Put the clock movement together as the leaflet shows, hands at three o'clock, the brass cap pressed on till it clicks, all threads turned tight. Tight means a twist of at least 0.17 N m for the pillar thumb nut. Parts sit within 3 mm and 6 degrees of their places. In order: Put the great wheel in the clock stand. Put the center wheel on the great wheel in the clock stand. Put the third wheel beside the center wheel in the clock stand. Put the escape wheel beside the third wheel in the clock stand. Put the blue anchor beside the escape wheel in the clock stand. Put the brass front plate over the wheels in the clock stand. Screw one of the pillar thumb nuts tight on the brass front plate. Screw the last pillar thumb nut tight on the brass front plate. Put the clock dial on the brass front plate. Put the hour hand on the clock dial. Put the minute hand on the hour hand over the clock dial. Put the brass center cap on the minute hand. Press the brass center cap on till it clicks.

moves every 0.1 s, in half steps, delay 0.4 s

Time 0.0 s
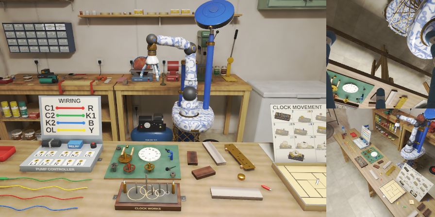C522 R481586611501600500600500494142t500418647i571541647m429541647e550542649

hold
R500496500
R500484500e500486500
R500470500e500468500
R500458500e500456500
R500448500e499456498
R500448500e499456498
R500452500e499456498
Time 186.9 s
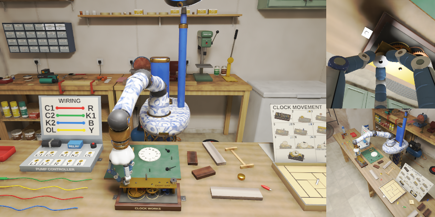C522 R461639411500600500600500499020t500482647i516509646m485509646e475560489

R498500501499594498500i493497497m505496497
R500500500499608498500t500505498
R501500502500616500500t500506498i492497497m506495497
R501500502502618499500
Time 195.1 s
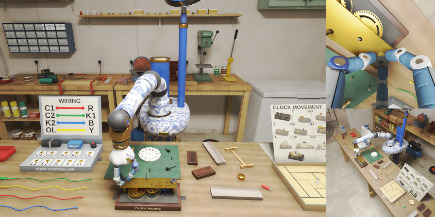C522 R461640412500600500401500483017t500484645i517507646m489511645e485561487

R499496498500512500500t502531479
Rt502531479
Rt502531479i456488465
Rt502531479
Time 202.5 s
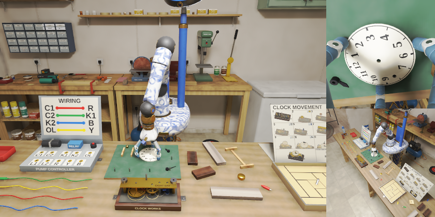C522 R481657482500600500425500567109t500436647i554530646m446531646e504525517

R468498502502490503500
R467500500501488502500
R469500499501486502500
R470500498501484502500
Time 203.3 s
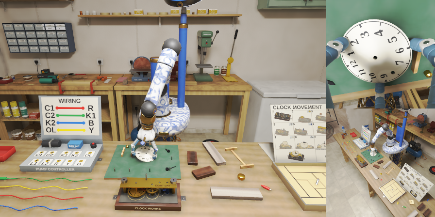C522 R474655481488599509420486558103t500437647i551528647m449528647e509527515

R471508502494488489500
R472506504494490489500
R472502506498492497500t500507500i494497500m506497500
R471498508502496506500
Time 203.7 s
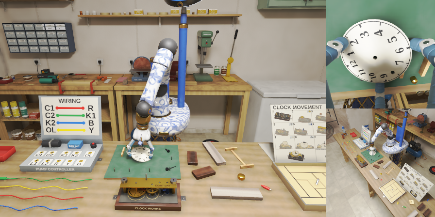C522 R469655481489599506413487548103t500437647i551528647m449528647e505527515

R472496509506498511500i494497500m506498500
R471496512507500512500t500507501
R473496514508500517500
R476496511507500519500i498499500m502501500
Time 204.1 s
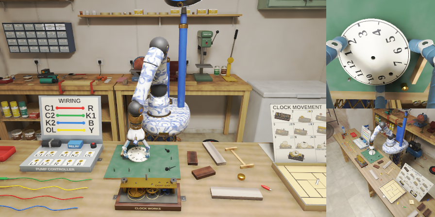C522 R462656482495600502409494541099t500436646i548527647m453526647e495525515

R482496509506500518500t500505500i499500500
R488498507507500515500
R492500503t500504500m500500499
hold
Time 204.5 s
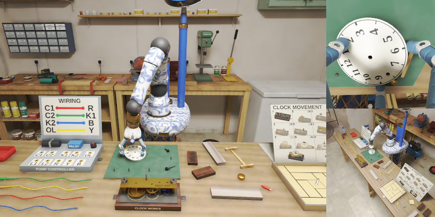C522 R457654484488599505409487540094t500438646i545525647m455525647e497526515

hold
Rt500503501i500501500
Rt500500501i505503501m496502501
Rt500492501i513508501m487507501
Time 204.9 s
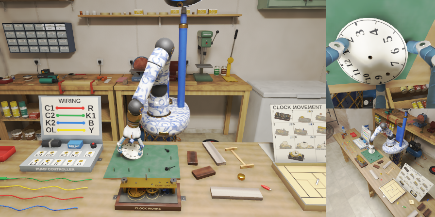C522 R455653485481598508411479539095t500438646i545526647m455526647e502527514

Rt500488501i518510500m482510501
Rt500488500i515508499m485508499
Rt500489499
Rt500492498i504502499
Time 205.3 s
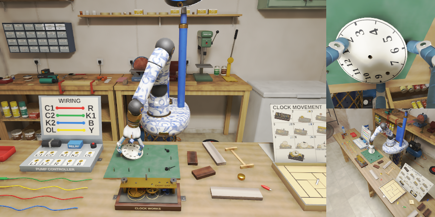C522 R454653486480598508411478539103t500437647i550529648m450529647e502527514

Rt500493498
Rt500497498
Rt500499499
R500500500
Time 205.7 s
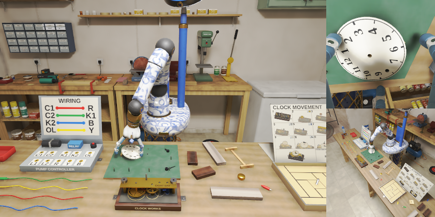C522 R454653486480598509411478539134t500423646i564537647m436537647e502527514

R500498500t500502501
R500496500t500503501
R500494500t500503502
R498494501t500503501
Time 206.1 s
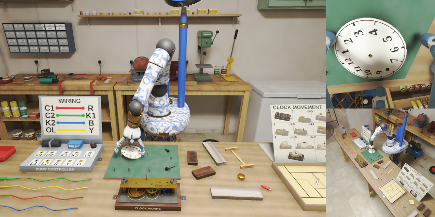C522 R454653486479597509411477539137t500420645i565537647m435537646e503527514

Rt500503501
hold
hold
R503496500
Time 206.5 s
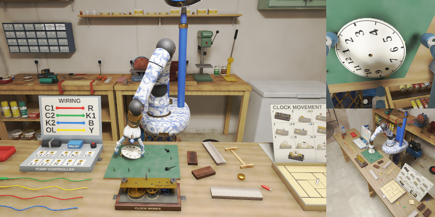C522 R455652486479597509411477539135t500422646i565537647m435537646e503527514

R507492502
R515494513
R522498521
R515504516
R505508506
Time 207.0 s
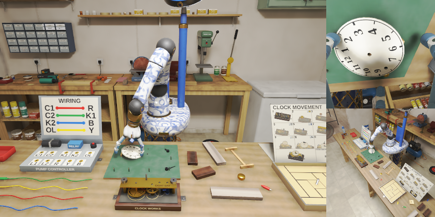C522 R455652486479597509411477539134t500425647i565537647m435537646e504526515

R500508500
R500506500
R497502500
R493500501
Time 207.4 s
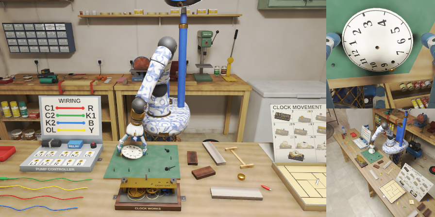C522 R458652489479597509411477539134t500425647i565537647m435537646e505525517

R488500501
R486500501
R483500501
R481500502
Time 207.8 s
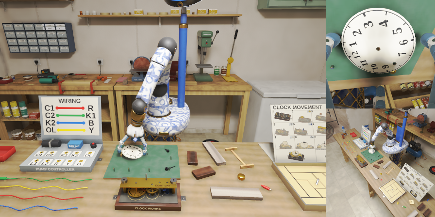C522 R458653489479597509411477540134t500425647i565537647m435537646e505526516

R484500502
R487500503
Rt500503501
R496500501
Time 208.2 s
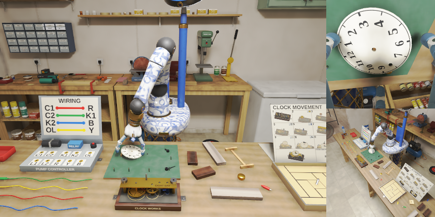C522 R455653489479597509411477539134t500424646i565537647m435537646e503526516

R500498500t500505501
R503494500t500506501
R506486501
R506478501t500505501
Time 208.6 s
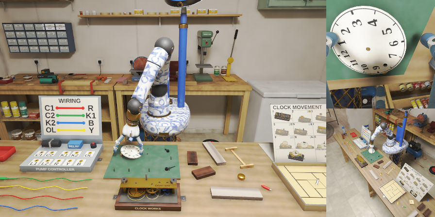C522 R453653489479597509411478539136t500422646i565537647m435537646e501526515

R503484500
Rt500503501
Rt500499500
Rt500497500
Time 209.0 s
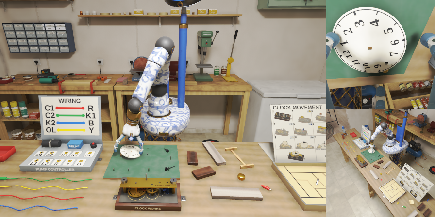C522 R453651489479597509411477539133t500425646i565537647m435537646e503524518

R500498500500502500500
R500496500498506497500
R500492497497514492500
R499488496493526485500
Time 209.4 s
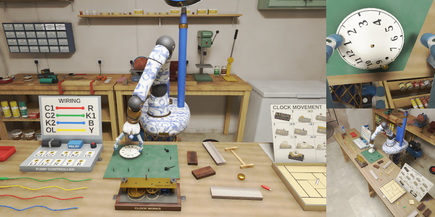C522 R453649489479597509411477540131t500428647i565537647m435537646e503524518

R498488491487536480500
R500492490485536481500
R501498489487532483500
R503500490490524487500
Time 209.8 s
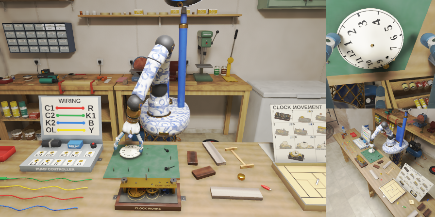C522 R454648489483598509413481546134t500425647i565537647m435537646e500523519

R501502494494516492500
R500502497
R500500497499502498500
hold
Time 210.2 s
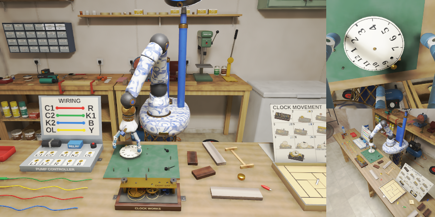C522 R454647487496600503425495565134t500425647i565537647m435537646e494522521

hold
R501512502
R501524502
R498532501
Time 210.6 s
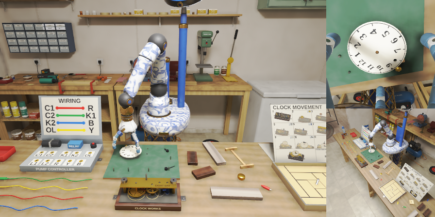C522 R454647486500600500430500571134t500425647i565537647m435537646e493522521

R498534501
R500528500
R501520502
hold
